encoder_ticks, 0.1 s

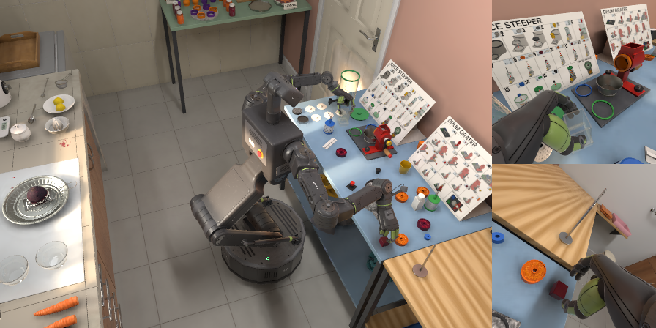R joints 79 112 -80 118 -122 99 -73, 228 -618 77, 0 -1 -100, -22 -98 0, 46, tips 15 16 125, 24 77 125, 6 77 125, -10 40 66, -21 39 60. L joints 73 39 -65 77 94 -58 15, 591 113 81, -20 -46 -87, -91 42 -1, 39, tips 15 -17 124, 24 -71 126, 7 -71 125, -10 -41 57, -21 -40 52. Torso joints 264. Base. Camera -804 -1212 1569, 34 60 -72, 87 -49 0
2941,3322,1136,3386,658,3172,1214,46,15,16,125,24,77,125,6,77,125,-10,40,66,-21,39,60,2879,2491,1307,2928,3119,1390,2224,39,15,-17,124,24,-71,126,7,-71,125,-10,-41,57,-21,-40,52,264,0,0,2048

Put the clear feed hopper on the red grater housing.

2941,3322,1136,3385,658,3172,1213,46,15,16,125,24,77,125,6,77,125,-10,40,66,-21,39,60,2935,2490,1300,2931,3133,1357,2256,24,17,-33,122,23,-63,124,6,-63,123,-10,-42,57,-21,-40,52,264,0,0,2048
